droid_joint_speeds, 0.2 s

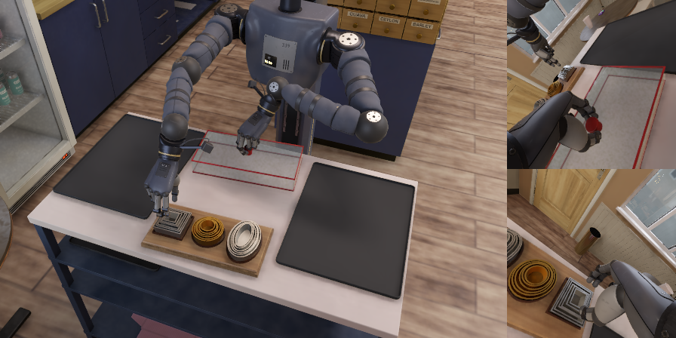R joints 84 -2 -72 32 56 -60 26, 770 -12 108, 0 -1 -100, 99 17 0, 45, tips 15 17 124, 24 77 126, 7 76 126, -10 40 63, -22 39 58. L joints 76 36 -87 134 43 -86 77, 411 42 77, 0 0 -100, -93 36 0, 21, tips 15 -28 124, 24 -63 126, 6 -65 125, -10 -40 64, -21 -39 58. Torso joints 637. Base. Camera 1425 583 1039, -66 -34 -68, -47 88 2

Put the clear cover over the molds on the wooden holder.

[0.00, 0.01, 0.00, 0.03, -0.01, -0.01, 0.01, 0.54, 0.000, 0.000, 0.000, 0.000, 0.000, 0.000, 0.000, 0.000, 0.000, 0.000, 0.000, 0.008, -0.002, -0.001, 0.009, 0.00, 0.01, 0.00, 0.01, 0.00, 0.00, 0.00, 0.95, -0.001, 0.018, 0.008, 0.003, -0.009, 0.000, 0.000, -0.006, 0.005, 0.000, 0.000, -0.008, 0.005, 0.000, -0.007, 0.000, 0.000, 0.000, 0.00]
